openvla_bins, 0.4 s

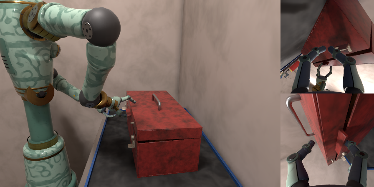R -37 56 721, 74 26 63, -46 87 19, 47, tips 0 -28 96, 0 30 97. L -121 96 911, 89 36 -28, 44 -84 32, 3, tips 0 7 96, 0 -7 97. Camera 431, 0 -95 -30

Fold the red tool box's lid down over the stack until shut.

127 141 132 129 129 126 112 128 128 128 128 127 128 128 128 128 127 128 128 10 128 128 128 128 128 128
